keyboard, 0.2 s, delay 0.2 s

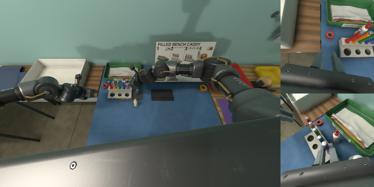R -86 589 435, -64 71 29, 41 0 91, 13. L -317 596 374, 13 82 56, 98 -1 -22, 28. Camera 702, 0 86 51, 100 0 0

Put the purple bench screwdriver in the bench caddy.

R> f4 w1 x13
